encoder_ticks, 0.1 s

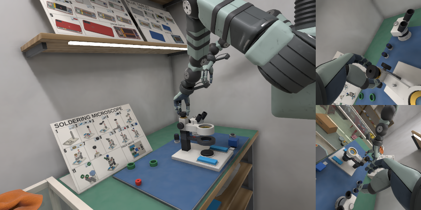R joints 155 38 14 97 6 -60 -93, 471 -238 344, -1 0 -100, 9 100 0, 42, tips 13 12 104, 20 67 105, 6 67 105, -8 34 55. L joints 137 -4 41 107 29 5 0, 504 -20 222, -1 0 -100, -96 29 1, 43, tips 13 -11 105, 20 -67 105, 5 -67 105, -8 -33 55. Torso joints 779. Base. Camera 41 677 420, 65 -74 -18, -76 -65 -11
3807,2478,2206,3149,2113,1363,992,42,13,12,104,20,67,105,6,67,105,-8,34,55,3604,2004,2512,3266,2381,2100,2054,43,13,-11,105,20,-67,105,5,-67,105,-8,-33,55,779,0,0,2048

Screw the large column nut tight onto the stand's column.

3804,2477,2208,3149,2112,1366,992,42,13,12,104,20,67,105,6,67,105,-8,34,55,3595,1921,2559,3219,2555,2049,2318,44,12,-11,105,20,-68,105,5,-68,105,-8,-33,55,780,0,0,2048
